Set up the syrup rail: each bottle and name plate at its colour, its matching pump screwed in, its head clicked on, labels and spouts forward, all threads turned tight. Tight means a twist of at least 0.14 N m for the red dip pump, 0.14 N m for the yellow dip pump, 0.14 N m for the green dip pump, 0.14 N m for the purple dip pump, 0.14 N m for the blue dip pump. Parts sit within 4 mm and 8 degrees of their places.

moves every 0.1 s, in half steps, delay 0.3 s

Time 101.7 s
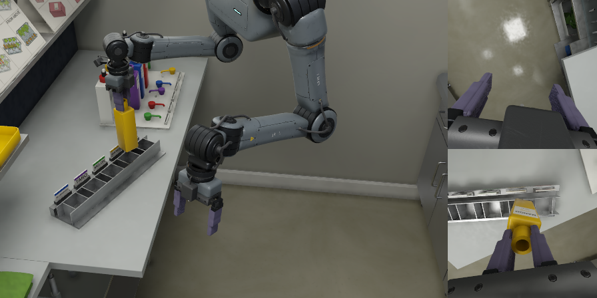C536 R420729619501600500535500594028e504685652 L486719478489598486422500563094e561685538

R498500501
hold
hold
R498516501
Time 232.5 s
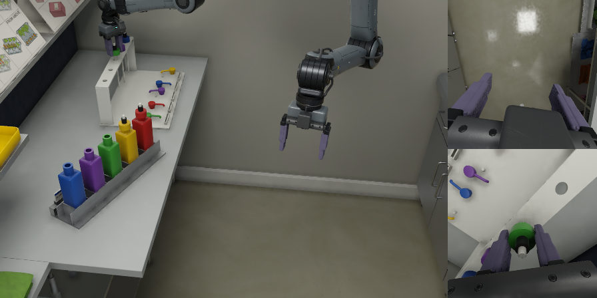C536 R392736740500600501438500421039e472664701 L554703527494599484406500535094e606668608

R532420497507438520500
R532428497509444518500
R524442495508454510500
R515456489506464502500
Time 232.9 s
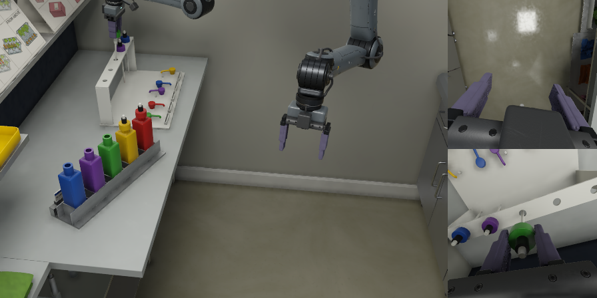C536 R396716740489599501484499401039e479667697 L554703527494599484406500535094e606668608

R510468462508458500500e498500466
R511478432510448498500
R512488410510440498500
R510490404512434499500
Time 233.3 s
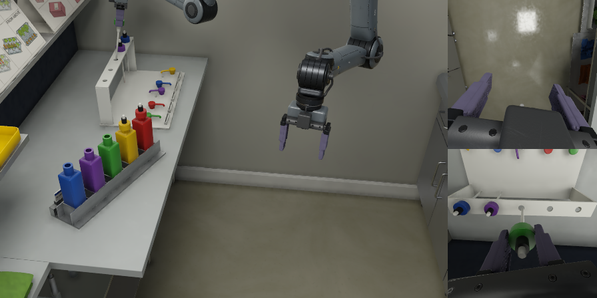C536 R400704737481598502517505402039e482668687 L554703527494599484406500535094e606668608

R511492402512432499500
R511496402512432499500
R511496400512432499500
R513496400512434499500
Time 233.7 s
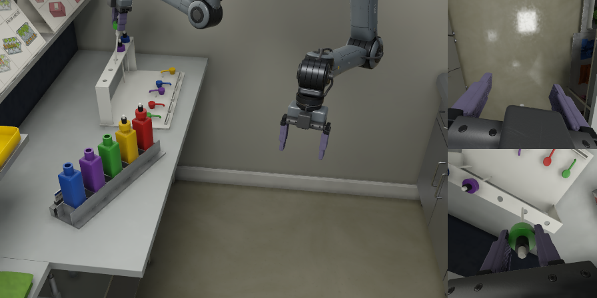C536 R403701718481598502560514421039e487669677 L554703527494599484406500535094e607669608

R511496400512434499500
R511498400512434499500
R511498400512432499500
R511498402512432497500e507494476
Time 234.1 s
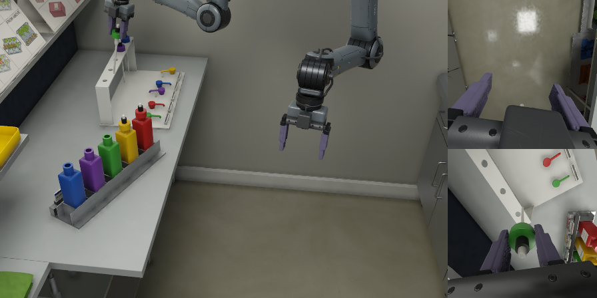C536 R405700696481598502591519463039e494669671 L554703527494599484406500535094e607669608

R511498402512434497500
R509496400512434499500e508500498
R513498402512432499500e509504514
R511498402510432498500e501504514
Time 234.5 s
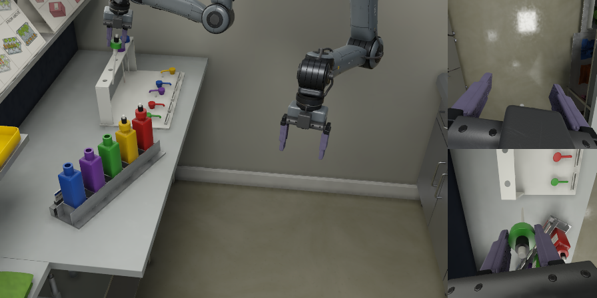C536 R408699674481598502597518515039e498668667 L554703527494599484406500535094e607668608

R511498400510434498500e492500506
R511498400512434499500e484496491
R511498400512432499500e479496487
R511498400512432499500e475496487
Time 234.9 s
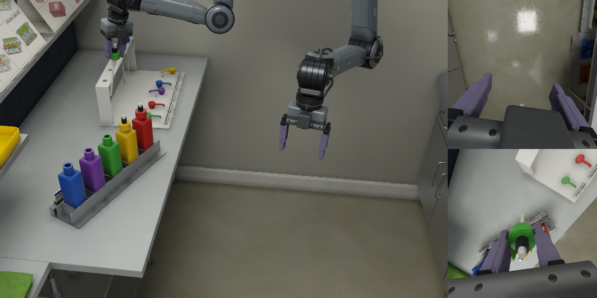C536 R410699652481598502576513563039e499669669 L554703527494599484406500535094e607668608

R511496402512434499500e471492479
R511496400512434499500
R511496400512432499500
R511496402512434499500e463484470
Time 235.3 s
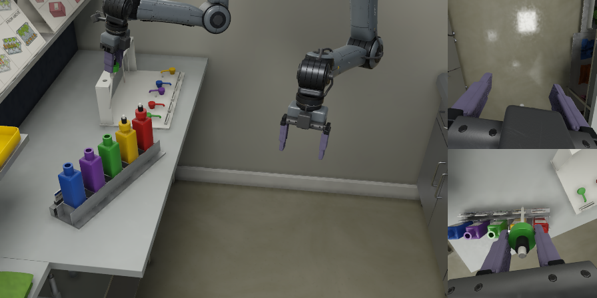C536 R413699630481598502535504594039e494668667 L554703527494599484406500535094e607669608

R510498408510438498500e463482472
R510502418510444498500e465480470
R507506442506460498500
R504508466504476498500
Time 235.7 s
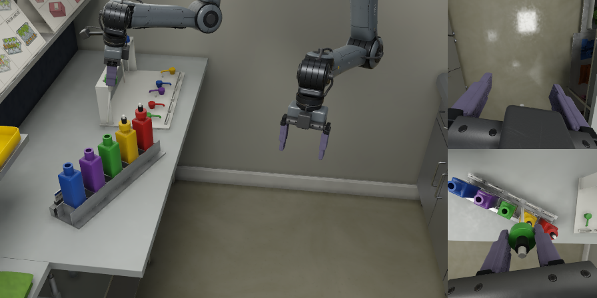C536 R415698608481598503485494599039e486665661 L554703527494598484406500535094e607668608

R503506486500488500500
hold
hold
hold
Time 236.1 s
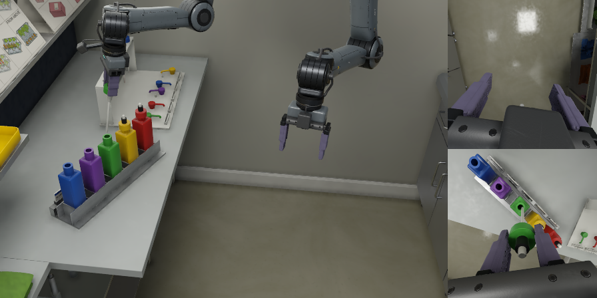C536 R416699597481598502459490590039e480661656 L554703527494599484406500535094e607668608

R494524498500500496500
R488552497500500492500
R476572501499500486500
R470584501497500482500
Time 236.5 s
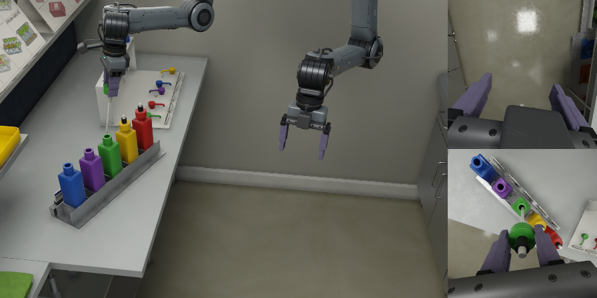C536 R416700597481598501458491590039e480661656 L554703527494599484406500535094e606668608

R472588501501500482500
R478588501503500484500
R488582503502500490500
R494572506502500498500
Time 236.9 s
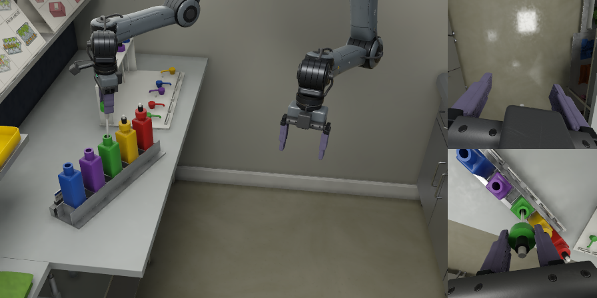C536 R411717597493600502457495590039e468659660 L554703527494599484406500535094e606668608

R498558506
R498542504
R498532502
R498526500
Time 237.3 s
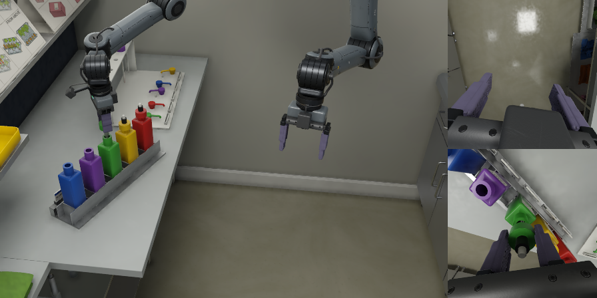C536 R409734598499600504457496590039e457653661 L554703527494598484406500535094e606668608

R500520500500500502500
R500516498496502500500
R502512496494500498500
R502510496496500498500
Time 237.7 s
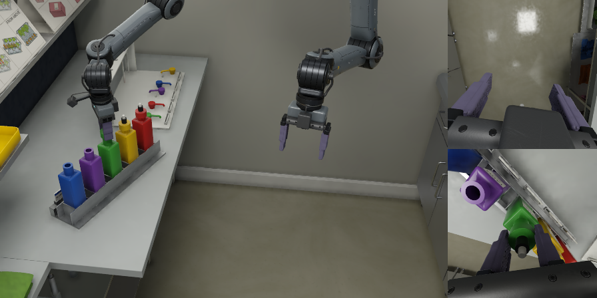C536 R409741598499600504457496590039e456651660 L554703527494598484406500535094e606668608

hold
R502502498498500500500
hold
hold
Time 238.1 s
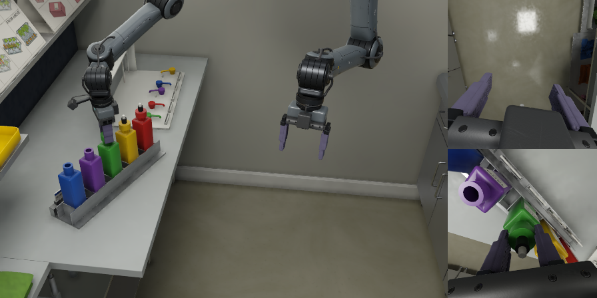C536 R409743598500600501457499590039e455651660 L554703527494599484406500535094e606668608

R502502498500528500500
R502502498500560500500e524518501
R502502498500584500500
R502504498498598500500
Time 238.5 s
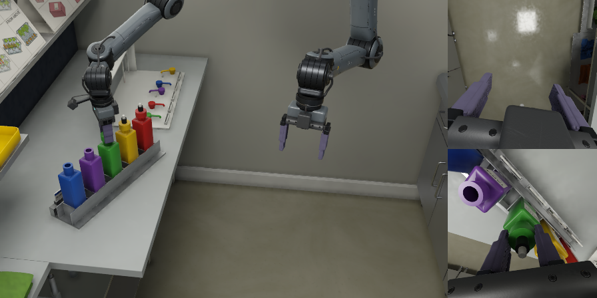C536 R409743598500600501460500592039e456651660 L554703527494599484406500535094e606668608

R502504498500606500500
R502504500500608500500
R502504502500606500500
R500504502500606500500
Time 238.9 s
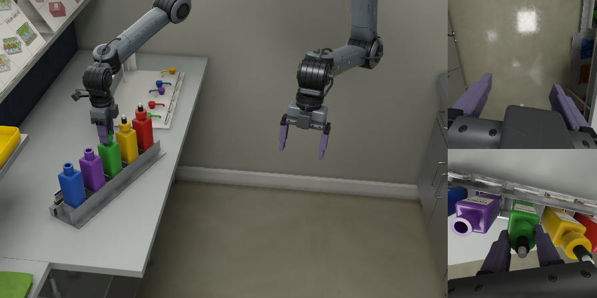C536 R409743598500600500524499597039e461655660 L554703527494599484406500535094e606669608

R500504502500608500500
R502504502500608500500e529504479
R502504502500606500500
R502504502502606500500
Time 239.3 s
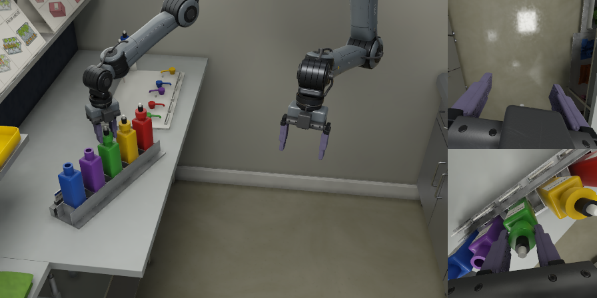C536 R409743597501600500587500549039e468658658 L554703527494598484406500535094e607669608

R502504502502606500500
R502504502500606500500
R502504502500606500500
R502504502502608500500
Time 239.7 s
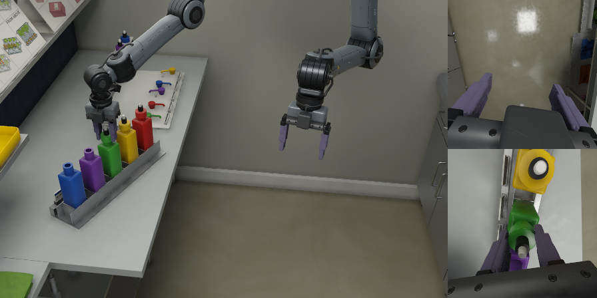C536 R409743597500600500596500472039e472658653 L554703527494598484406500535094e606668608

R502504502502608500500
R502504502500606500500
R502504502500606500500
R502504502502606500500
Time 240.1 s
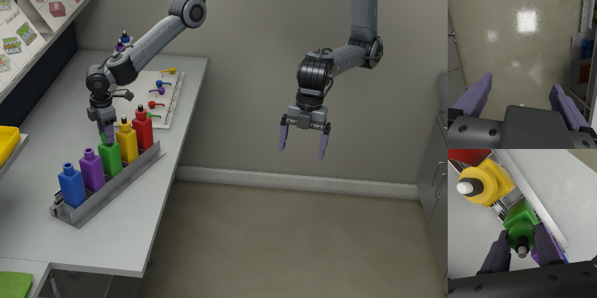C536 R409743597500600500546500411039e474655646 L554703527494598484406500535094e607668608

R502504502500606500500
R502504502500600500500
R502504502500580498500
R502504502500556498500
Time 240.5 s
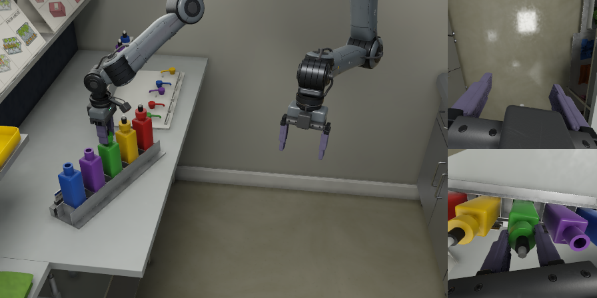C536 R409744597500600500467500406039e472649639 L554703527494598484406500535094e607668608

R502504500500530500500
hold
hold
R502504502500498500513
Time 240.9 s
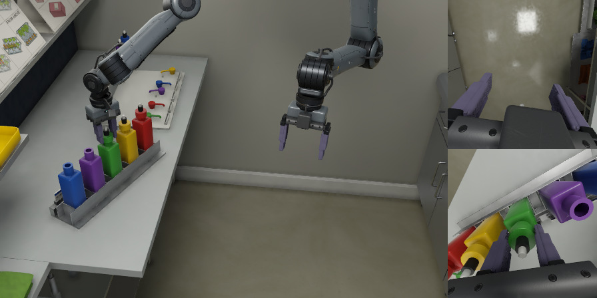C536 R409744597500600500423500436039e470645635 L554703527494598484406500535094e606668608

hold
hold
hold
hold
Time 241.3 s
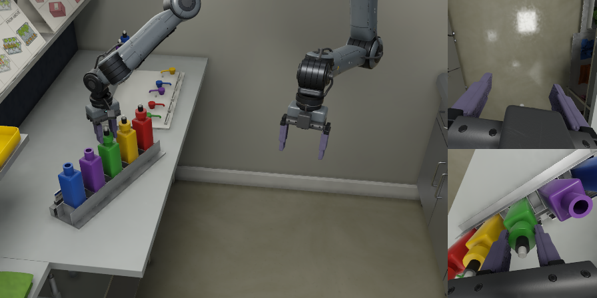C536 R409744597500600500422500437039e470645635 L554703527494598484406500535094e606668608

R498498498
R498498498500494500500
R500498498500470500500
R500500500500442500500
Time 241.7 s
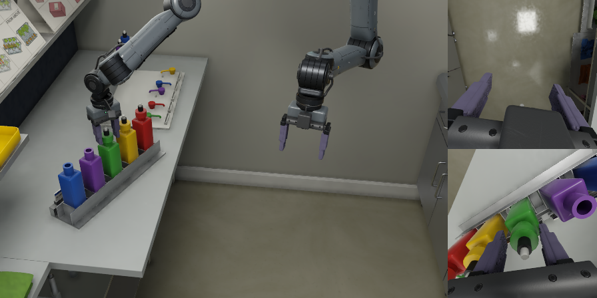C536 R409744598500600500422500437052e470645635 L554703527494599484406500535094e606669608

R500500500500418500500
R500500500500402500500
R500500500500396500500
R500502500500396500500
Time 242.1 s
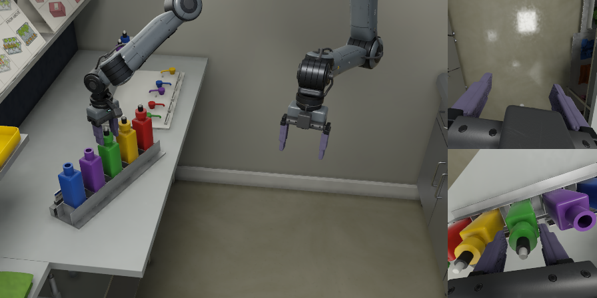C536 R409744597500600500446500416052e471646636 L554703527494599484406500535094e606668608

R500502500500396498500
R500500502500396498500
R500500500498396500500
R500500500498396500500
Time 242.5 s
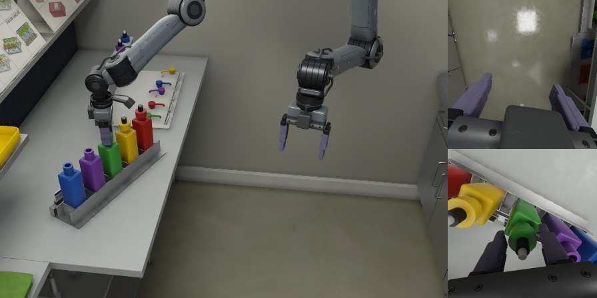C536 R409744597500600501521501402052e473651642 L554703527494599484406500535094e606668608

R498500500500396500500
R498500500500396500500
R500500500498394500500
R500500500498396500500
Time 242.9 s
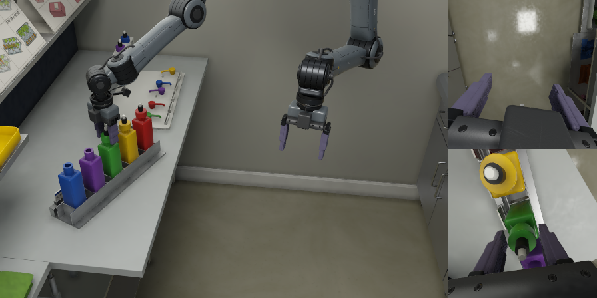C536 R409744597500600501585500447052e473656649 L554703527494599484406500535094e606668608

R500500500500396498500
R500500500500396498500
R498500500498396500500
R500500500498396500500e479494511
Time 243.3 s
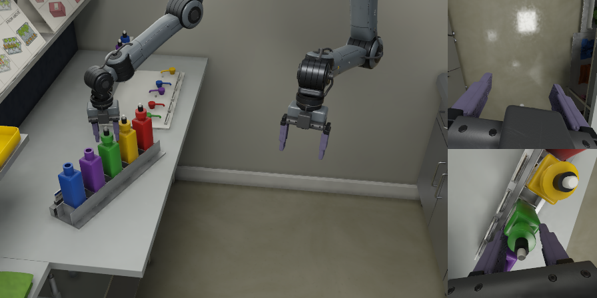C536 R409744598500600501597500525052e471658656 L554703527494599484406500535094e606668608

R500500500500396498500
R500500498500398498500
R498500500498396500500
R500500500498400500500
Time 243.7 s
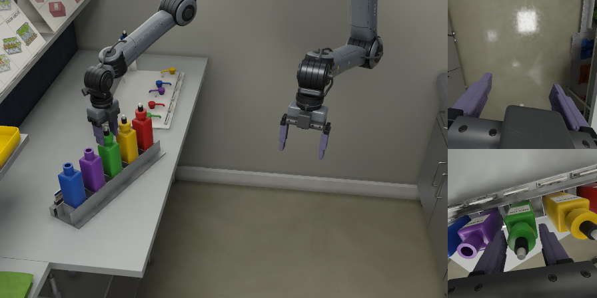C536 R409744598500600500548500587052e466657659 L554703527494599484406500535094e606668608

R500500500500422498500
R500500500500446498500
R500500500500472500500
hold
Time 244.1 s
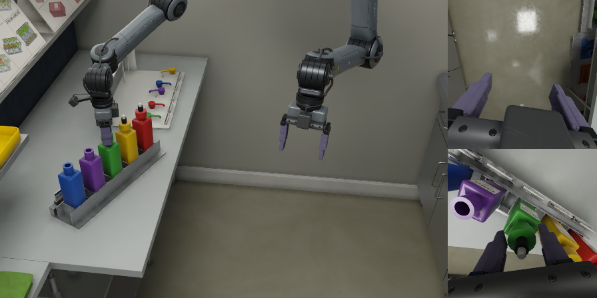C536 R409744598500600500474500597052e458653660 L554703527494599484406500535094e606668608

hold
R500498500500502500460
R500500500500500500460
R500500500500500500460
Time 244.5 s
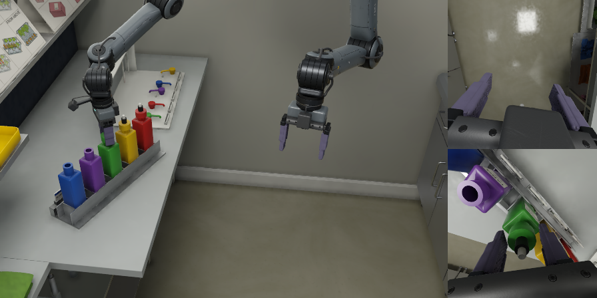C536 R409744598500600500457500590052e455651660 L554703527494599484406500535094e606668608

hold
hold
R500500500500500500460
hold
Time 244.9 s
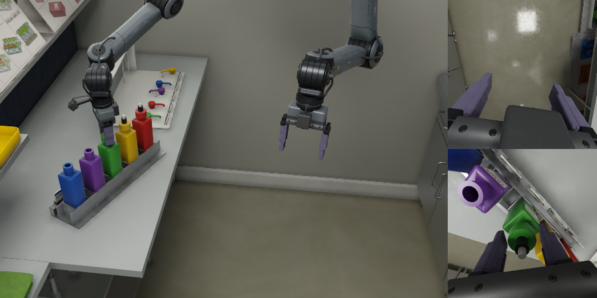C536 R409744597500600500457500590049e455651660 L554703527494599484406500535094e606668608

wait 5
R500502500500530500500e514512503
R500502500500560500500
R500502502500582500500
R500502502500598500500
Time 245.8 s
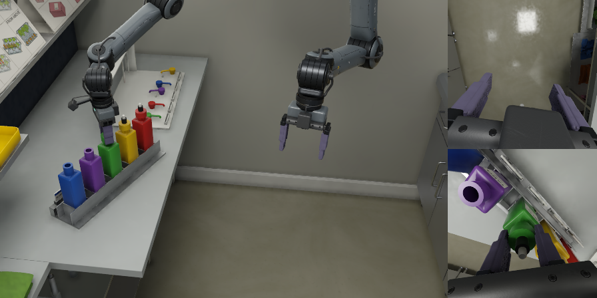C536 R409744597500600500460500592039e455651660 L554703527494599484406500535094e606668608

R502502500500606500500
R500502500500606500500
R500502502500606500500
R500502502500606500500
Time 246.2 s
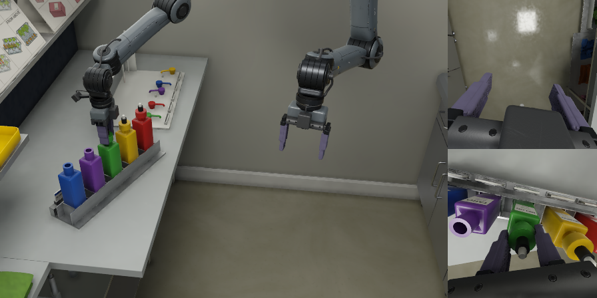C536 R409744597500600500525500597039e461655660 L554703527494599484406500535094e606669608

R500502502500604500500
R502502500502604502500e527502477
R502502500502604502500
R500502502500604500500
